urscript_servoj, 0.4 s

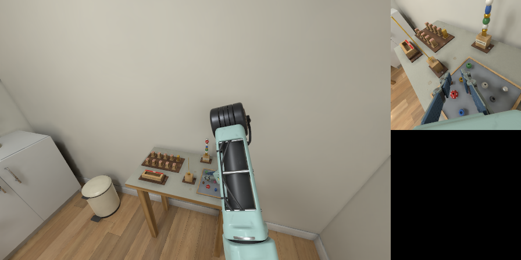R joints 9 52 -23 114 112 56 30, 583 -111 63, 65 35 -68, 47 -89 -2, 30. Torso joints 395. Base. Camera 8 112 755, 83 -21 -52, -25 -97 0
servoj([0.1657, 0.9142, -0.4077, 1.9971, 1.9483, 0.9739, 0.5210])
rq_move(200)
set_torso([0.395])
set_base([0.000, 0.000, 0.0000])

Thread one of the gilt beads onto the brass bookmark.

servoj([0.1734, 0.9403, -0.4020, 1.9664, 1.9753, 0.9653, 0.5190])
set_base([0.000, 0.000, 0.0001])
